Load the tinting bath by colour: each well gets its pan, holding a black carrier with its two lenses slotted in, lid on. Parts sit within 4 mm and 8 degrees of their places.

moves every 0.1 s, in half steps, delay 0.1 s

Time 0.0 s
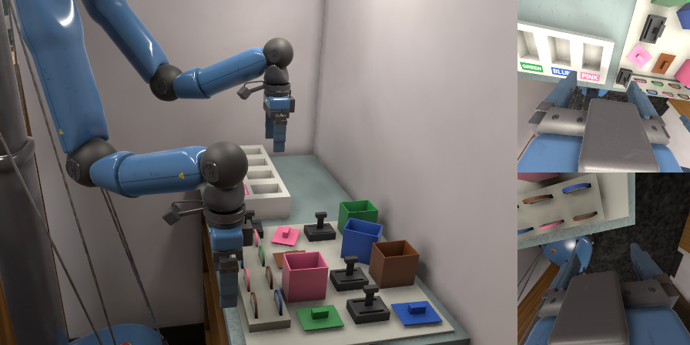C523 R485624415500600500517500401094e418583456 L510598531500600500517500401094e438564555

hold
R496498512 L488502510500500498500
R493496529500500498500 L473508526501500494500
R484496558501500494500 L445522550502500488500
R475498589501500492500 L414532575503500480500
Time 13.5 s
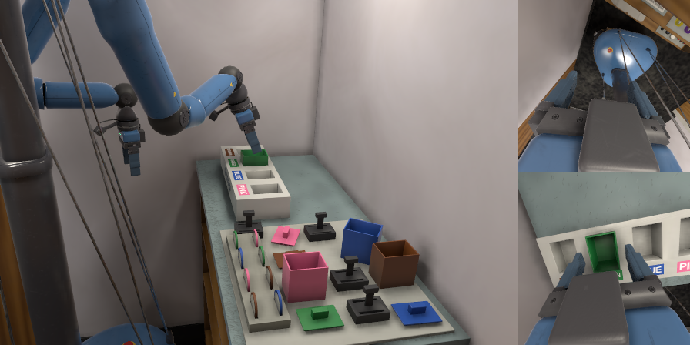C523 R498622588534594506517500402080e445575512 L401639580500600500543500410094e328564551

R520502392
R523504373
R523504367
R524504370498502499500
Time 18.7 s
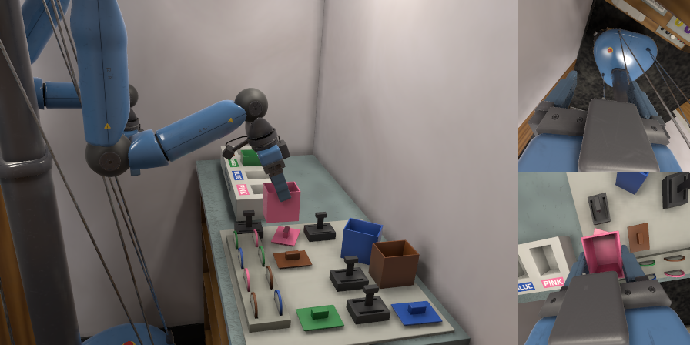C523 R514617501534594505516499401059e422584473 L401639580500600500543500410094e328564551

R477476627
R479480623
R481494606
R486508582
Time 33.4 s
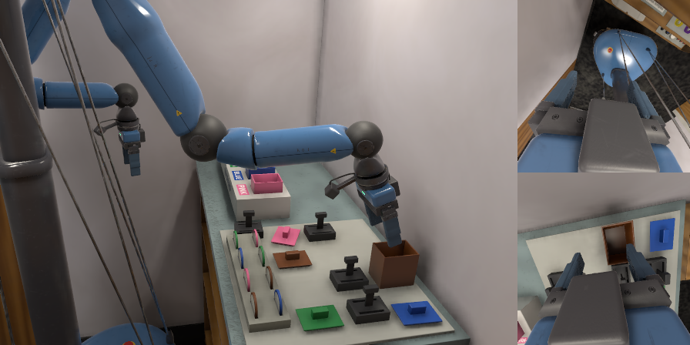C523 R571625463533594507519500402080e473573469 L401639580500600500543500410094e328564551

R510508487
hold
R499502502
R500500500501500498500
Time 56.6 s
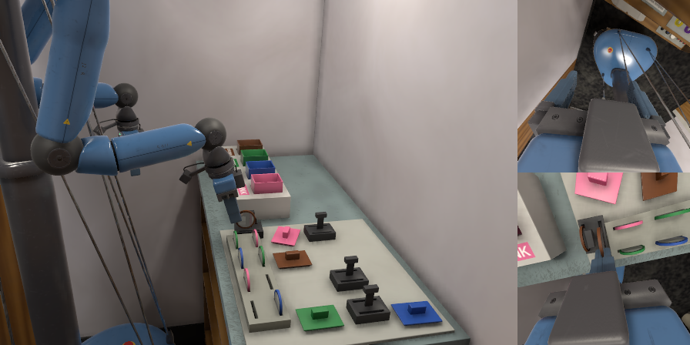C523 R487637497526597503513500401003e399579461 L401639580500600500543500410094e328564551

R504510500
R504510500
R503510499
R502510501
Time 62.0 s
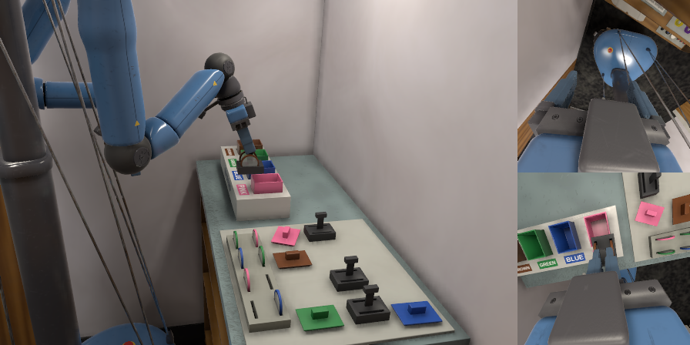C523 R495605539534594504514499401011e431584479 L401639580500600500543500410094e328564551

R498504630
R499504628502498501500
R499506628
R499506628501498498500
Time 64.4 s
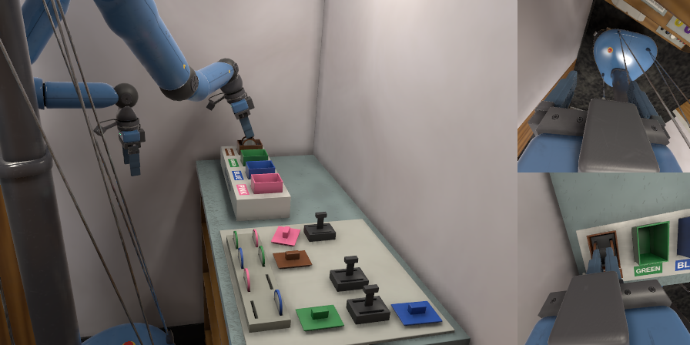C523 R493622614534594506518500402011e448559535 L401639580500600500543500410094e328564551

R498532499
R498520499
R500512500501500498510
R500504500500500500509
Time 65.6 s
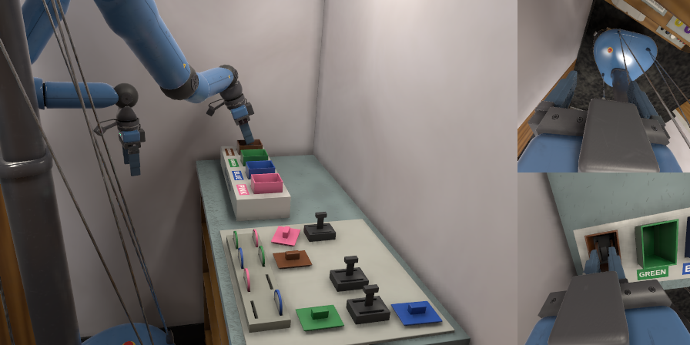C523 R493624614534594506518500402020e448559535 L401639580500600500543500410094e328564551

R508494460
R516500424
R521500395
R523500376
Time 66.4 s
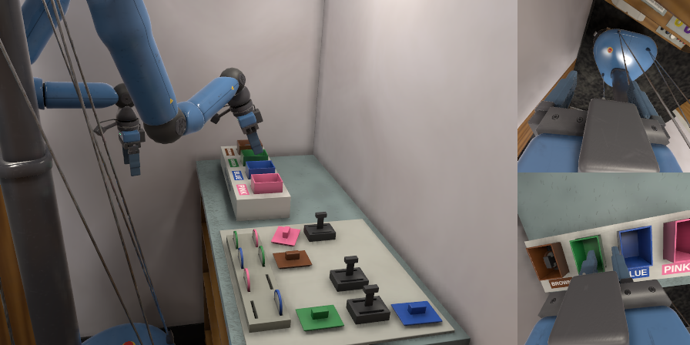C523 R501622577534594507518501402030e443579504 L401639580500600500543500410094e328564551

R526502371
R527502369
R526500371
R524500370
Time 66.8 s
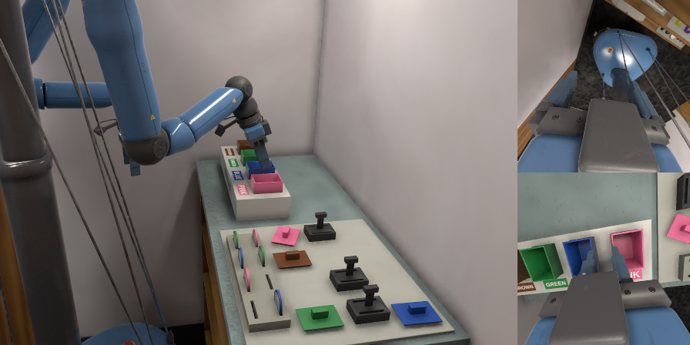C523 R506622549534594507519500402030e436584485 L401639580500600500543500410094e328564551

R526500371
R526500371
R526500371
R526506371
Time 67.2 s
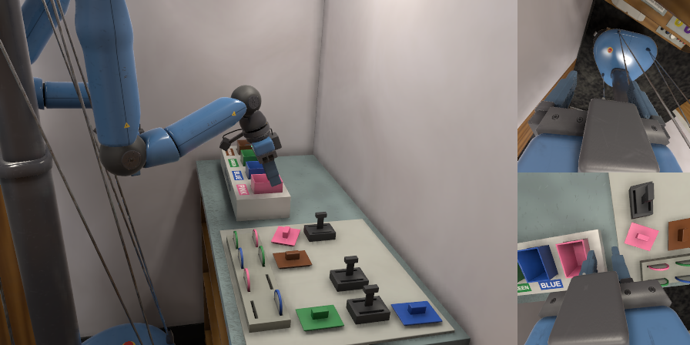C523 R512621520534594507519501402030e426585474 L401639580500600500543500410094e328564551

R528514372498498499500
R528534372
R527552373
R523566391
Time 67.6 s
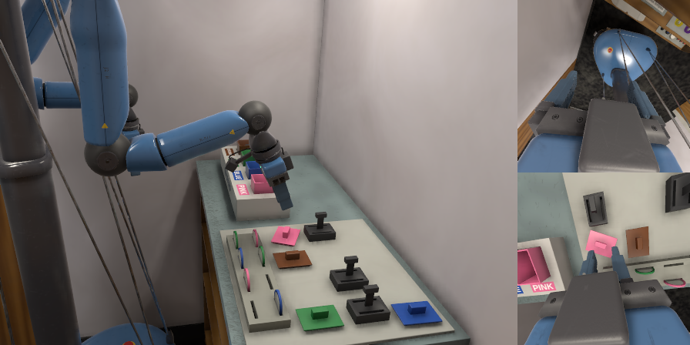C523 R517625492534594507520501402030e420584474 L401639580500600500543500410094e328564551

R518568416
R510552451
R505532480
R503514495
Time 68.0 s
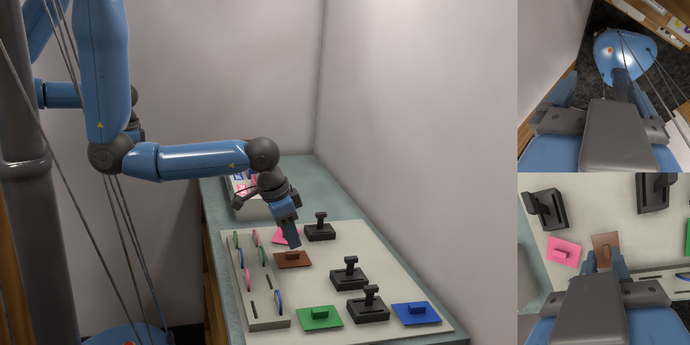C523 R521638473534594507520500402030e421584475 L401639580500600500543500410094e328564551

hold
hold
R500510500
R499520502500502500500
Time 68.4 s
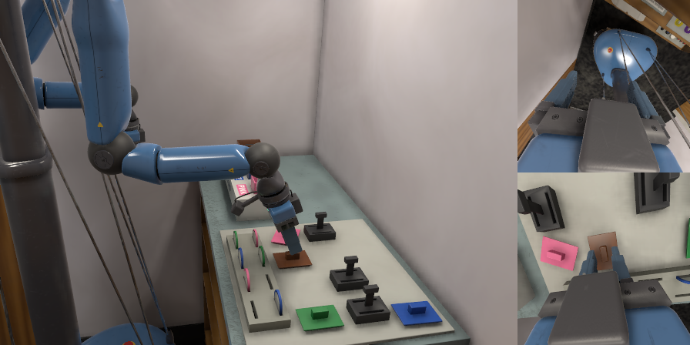C523 R521640473534594507520500402030e421584475 L401639580500600500543500410094e328564551

R499524502
R500522500
R500516500
R500508500500500500470
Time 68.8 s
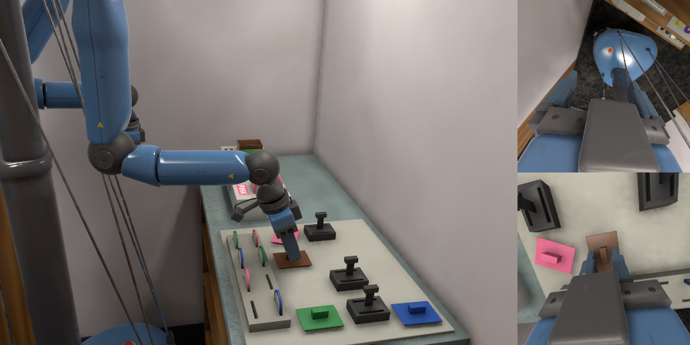C523 R521645473534594506519500402030e421584475 L401639580500600500543500410094e328564551

R500504500
hold
hold
hold
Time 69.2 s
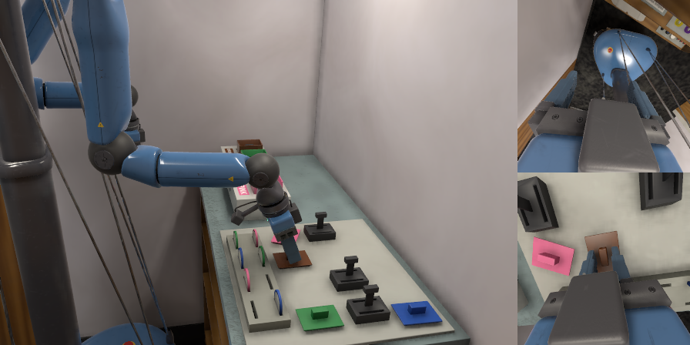C523 R521646473534594506519500402024e422584475 L401639580500600500543500410094e328564551

hold
R500496500
R500478500
R500456504
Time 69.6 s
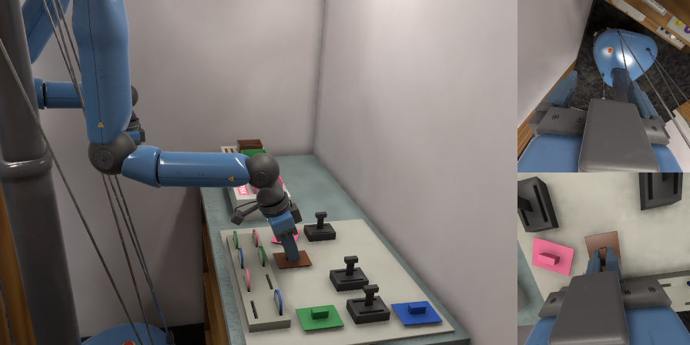C523 R521646473534594506519500402013e422584475 L401639580500600500543500410094e328564551

R498428519
R492410540
R484408575
R479422605
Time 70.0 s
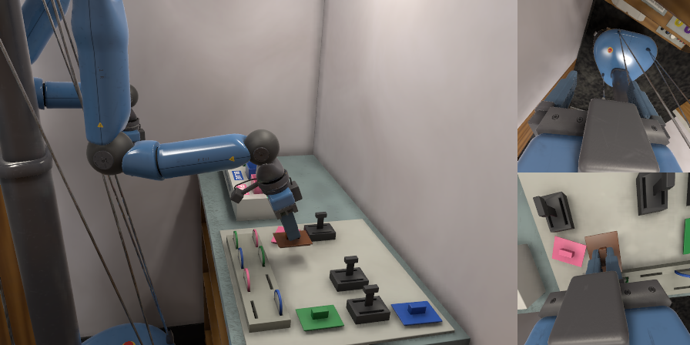C523 R520631477534594506519500402013e421584475 L401639580500600500543500410094e328564551

R477452624
R476480630502500501500
R476494630
R476498630502500501500
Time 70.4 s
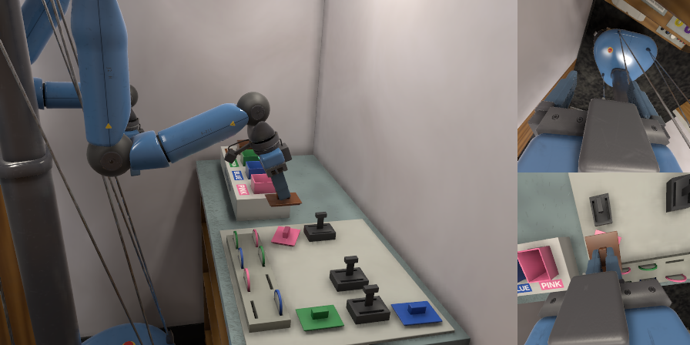C523 R515620502534594506519499402013e422584473 L401639580500600500543500410094e328564551

R476500630
R475498632
R475498632
R475498632
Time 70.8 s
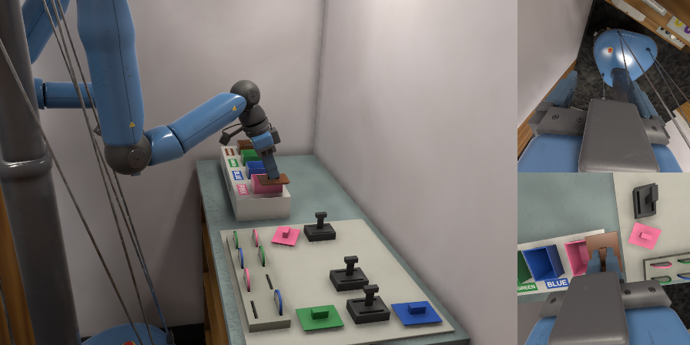C523 R510619531534594506518499402013e431585477 L401639580500600500543500410094e328564551

R474498634
R475498632502500501500
R475498632
R475498632
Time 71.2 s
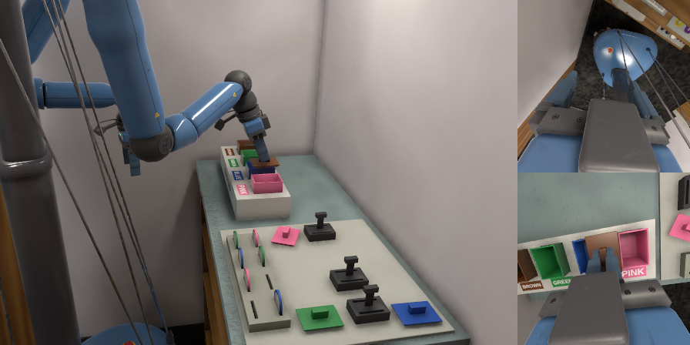C523 R504619559534594506518500402013e440582492 L401639580500600500543500410094e328564551

R475498632500500500500
R474498629
R474498629502500501500
R475498628
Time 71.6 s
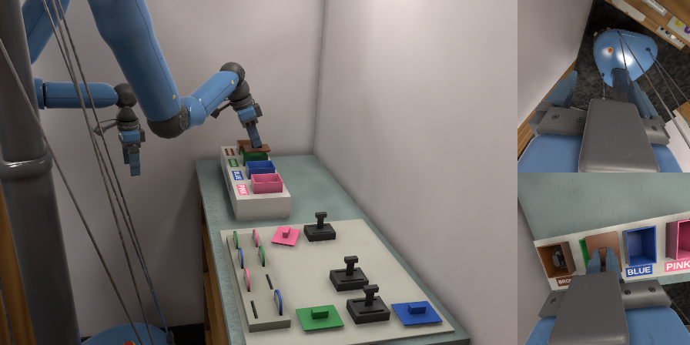C523 R499618588534594505518499402013e446574513 L401639580500600500543500410094e328564551

R479496610
R483498583
R491504547
R498508519
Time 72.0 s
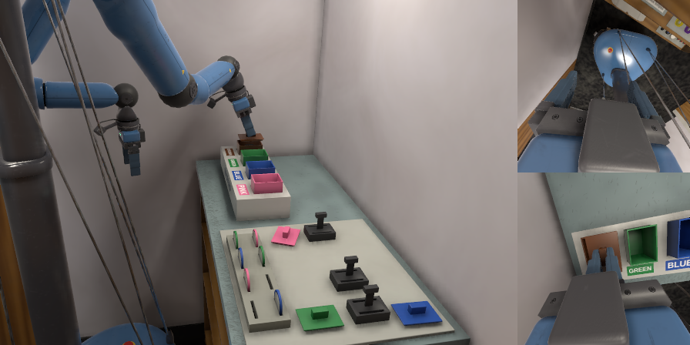C523 R494618612534594506517500402013e448561533 L401639580500600500543500410094e328564551

R501508503
hold
hold
hold
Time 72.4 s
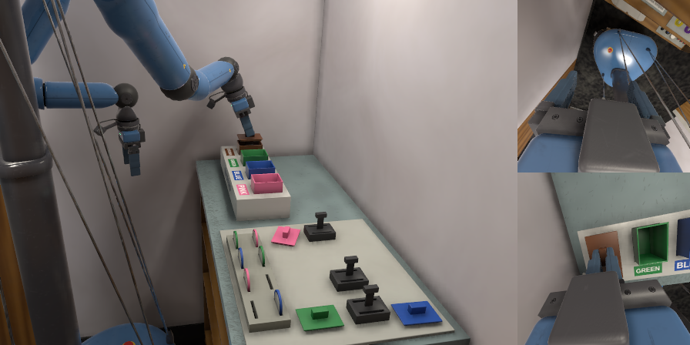C523 R494620614534594506518500402013e448559535 L401639580500600500543500410094e328564551

R500506500
R500512500500502500500
R500514500
R498514499
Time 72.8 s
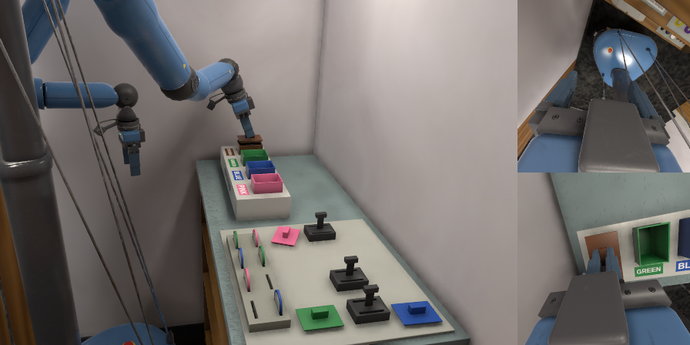C523 R494621614534594506517500401013e448559535 L401639580500600500543500410094e328564551

R498512499
R500510500500500500513
R500506500
hold
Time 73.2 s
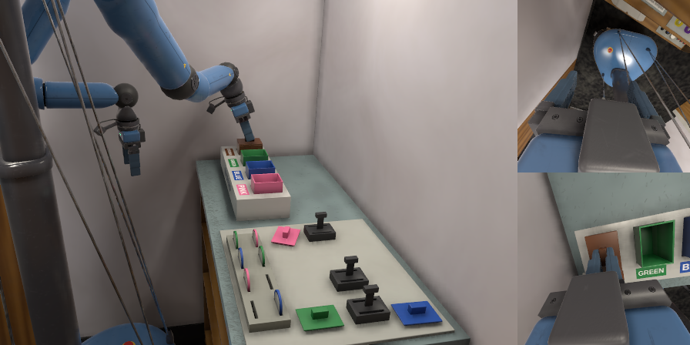C523 R494624614534594506517500401013e448558536 L401639580500600500543500410094e328564551

hold
hold
hold
R500496500
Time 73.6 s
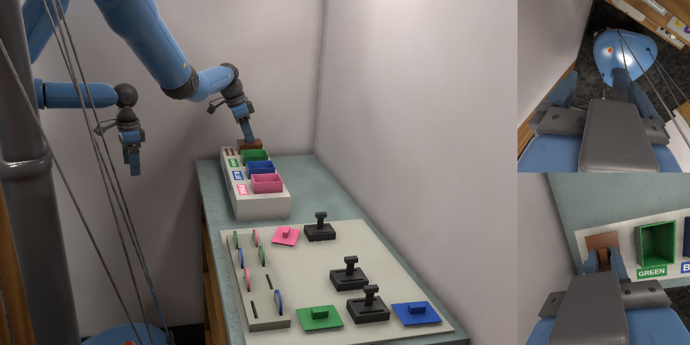C523 R494624614534594506517500401026e448558536 L401639580500600500543500410094e328564551

R500478500
R501462498500500500494
R501466498
R500478496
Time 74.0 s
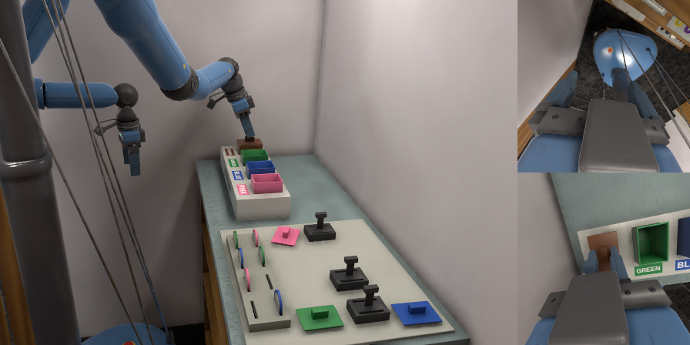C523 R494619614534594506517500401026e448559535 L401639580500600500543500410094e328564551

R498490481498506499500
R498498462500514500500
R495506427499526502500
R494508395499538502500
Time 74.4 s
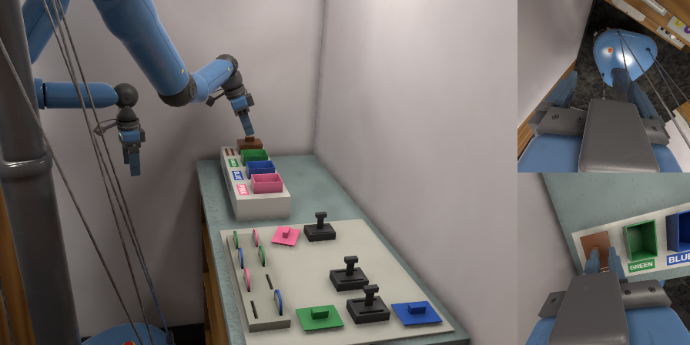C523 R493617608534594503509500400020e447562532 L401639580500600500543500410094e328564551

R493510379499542502500
R492510372501544503500
R492510372501546503500
R492512372498546504500
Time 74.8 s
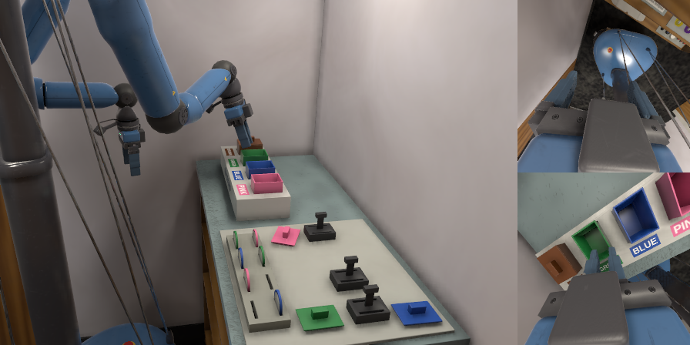C523 R492619581531595494477501403020e444574514 L401639580500600500543500410094e328564551

R492512372498546504500
R492512372499546502500
R492510372499546502500
R492510372499546502500
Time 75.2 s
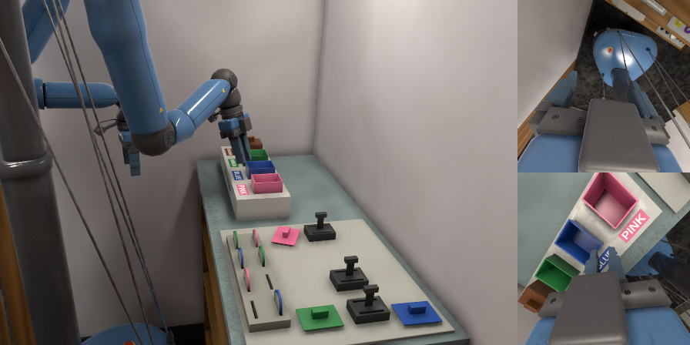C523 R490621553525595484446500416020e439581496 L401639580500600500543500410094e328564551

R490510371501546503500
R492512372501546503500
R492512372499546502500
R492512372499546502500
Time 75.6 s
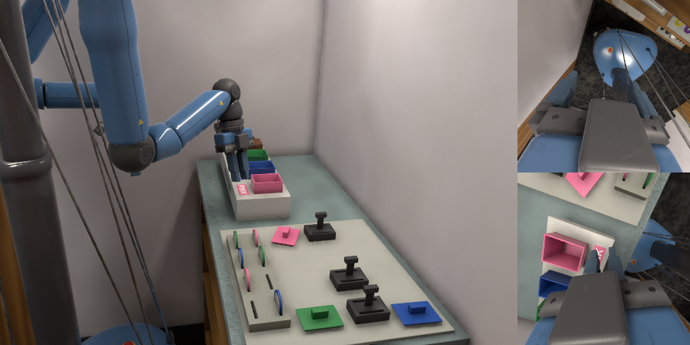C523 R488624525516596478420500440020e431584479 L401639580500600500543500410094e328564551

R492514372502546501500
R492522377502546501500
R493538393500538500500
R495552418498528499500
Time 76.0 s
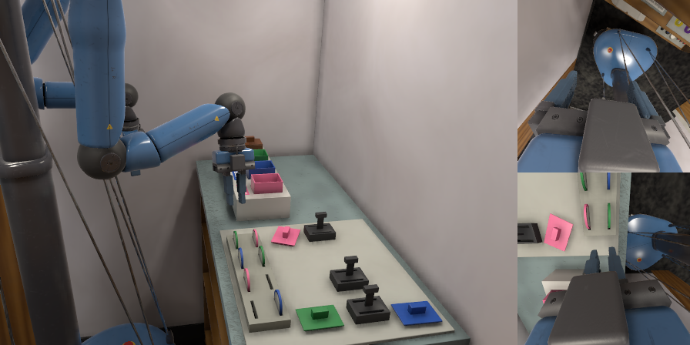C523 R486628498507597476405499470020e419584468 L401639580500600500543500410094e328564551

R498546453498518499500
R500532482
R502516496500502500500
hold
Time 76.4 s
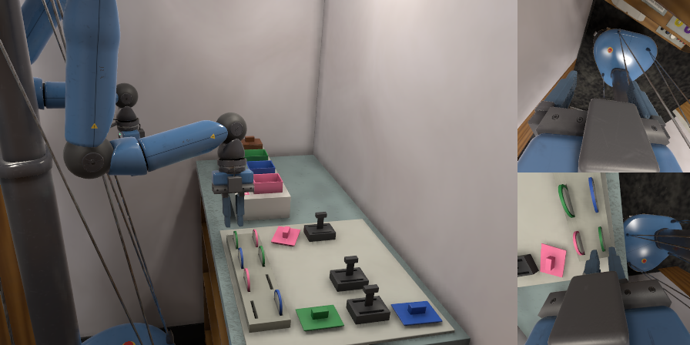C523 R485636489504597475402499481020e412583467 L401639580500600500543500410094e328564551

hold
hold
R500510500
R500522500498498499500
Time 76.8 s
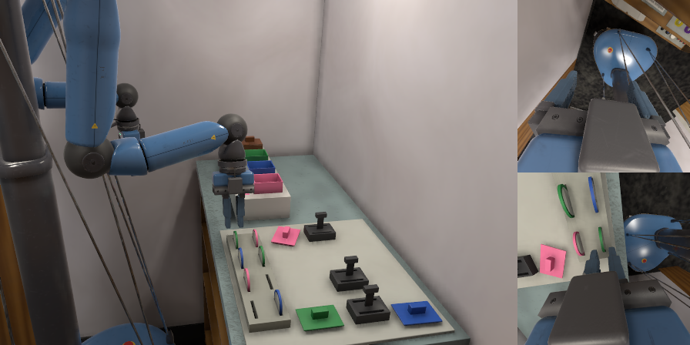C523 R486637489504597475402499481020e413583467 L401639580500600500543500410094e328564551

R500528500
R500526500
R500518500
R500510500501500498480
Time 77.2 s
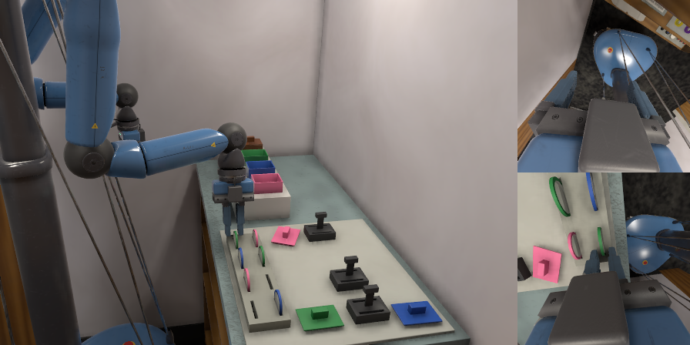C523 R486643489504596474402499480020e413583467 L401639580500600500543500410094e328564551

R500506500
hold
hold
hold
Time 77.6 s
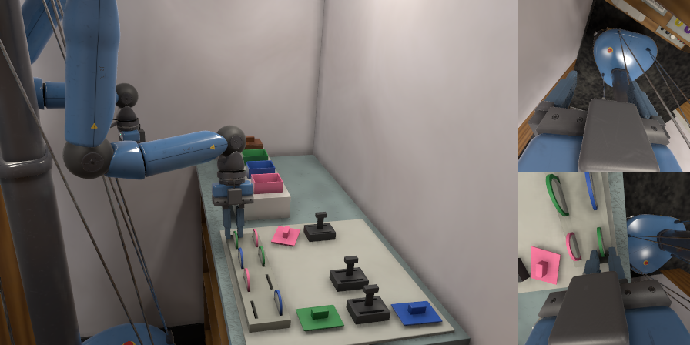C523 R486644489505596474402500480014e412583467 L401639580500600500543500410094e328564551

hold
R500496500
R500478500
R500456500
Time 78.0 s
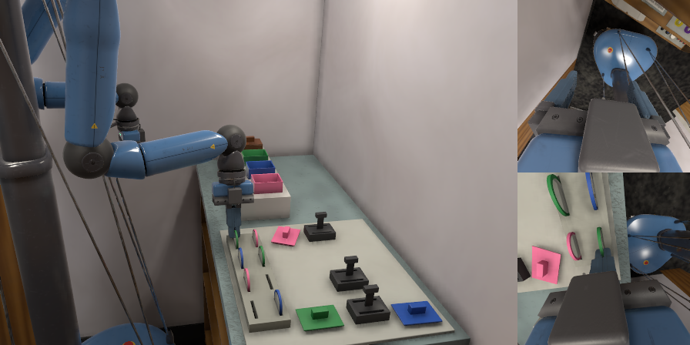C523 R486643489505596474402500480003e412583467 L401639580500600500543500410094e328564551

R500440500
R501436498499498502500
R510456502499490502500
R523480508500476500500
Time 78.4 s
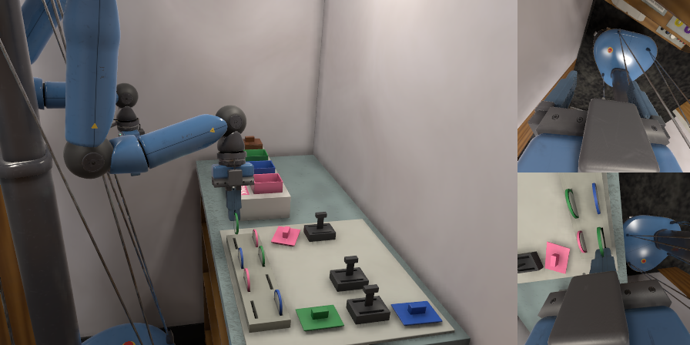C523 R486630489505597474402500478003e413583467 L401639580500600500543500410094e328564551

R540492514500456500500
R557492520500438500500
R567490523500428500500
R568490525500424500500
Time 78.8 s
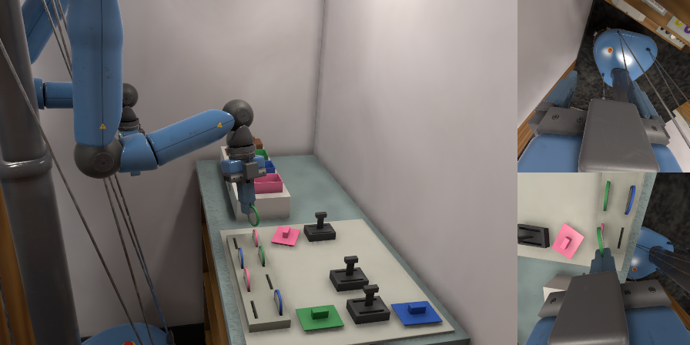C523 R496628493514597478417499444003e417584469 L401639580500600500543500410094e328564551

R568490525501422498500
R568490525501422498500
R568490524500422500500
R568492524500422500500
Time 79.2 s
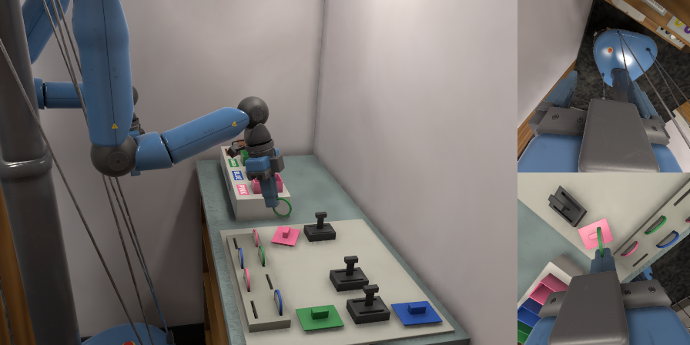C523 R511626498524597490462500407003e424585473 L401639580500600500543500410094e328564551

R568502524500428500500
R567518523500438500500
R556536518501458498500
R541548513501476498500
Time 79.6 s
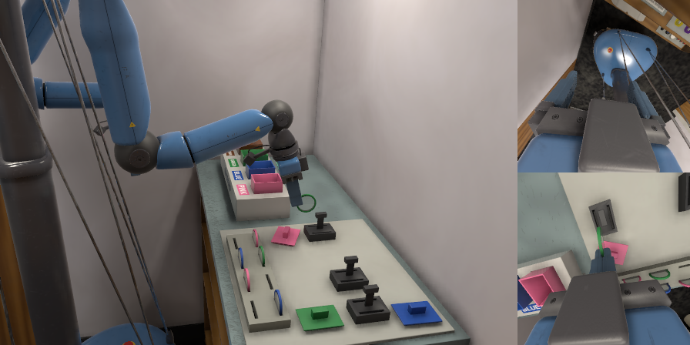C523 R526628503525597503512500401003e435584477 L401639580500600500543500410094e328564551

R523542507
R513526502500498500500
R504512500
hold
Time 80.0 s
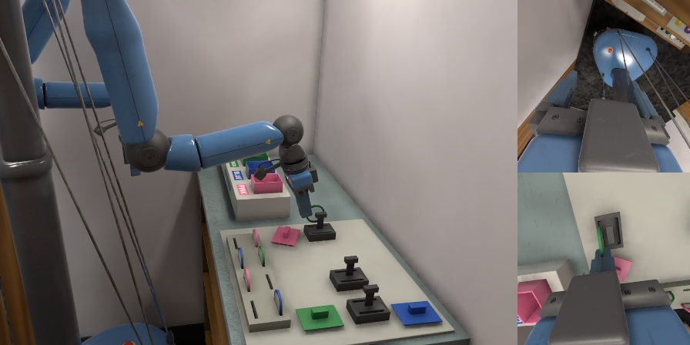C523 R531636505525597505519500402003e440584478 L401639580500600500543500410094e328564551

hold
hold
R500504500
R502508501
R504510502
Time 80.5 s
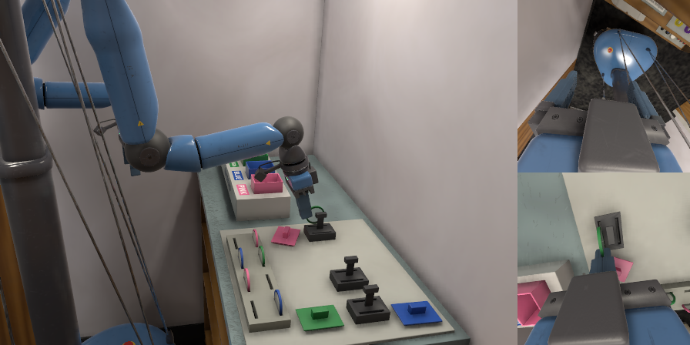C523 R531637505525597505519500402003e440584479 L401639580500600500543500410094e328564551

R504510502
R504508500
R504508500
R504510500
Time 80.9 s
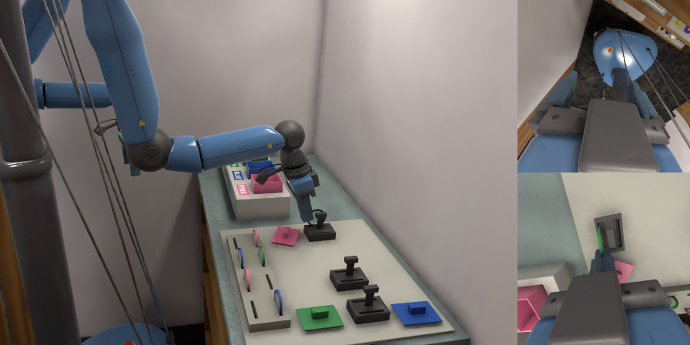C523 R532639505525597505519500402003e441584479 L401639580500600500543500410094e328564551

R504510502
R504508502
R504510500
R504510500
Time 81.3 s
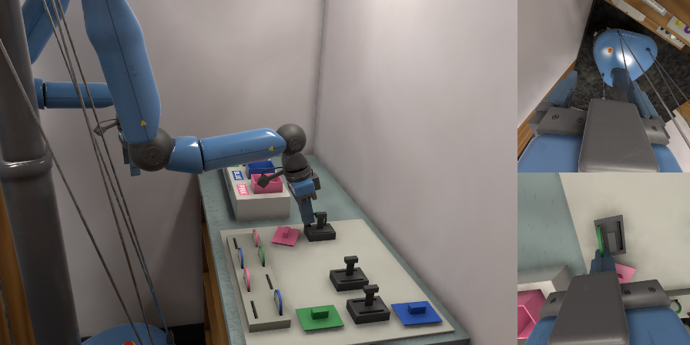C523 R533642505525597505519500402003e441584479 L401639580500600500543500410094e328564551

R504508502
R502506501
R500502500
hold
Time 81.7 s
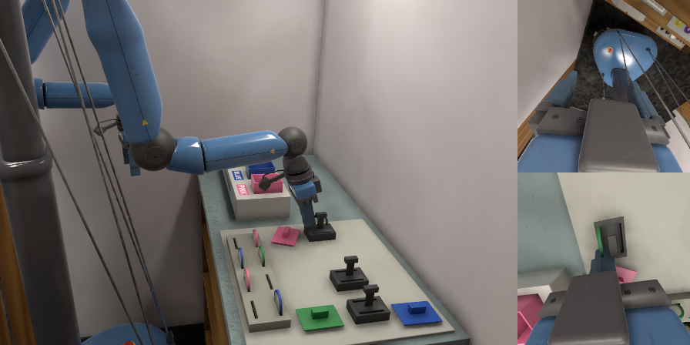C523 R534643505525597505519500402003e442583479 L401639580500600500543500410094e328564551

hold
R500500500500498500510
hold
hold
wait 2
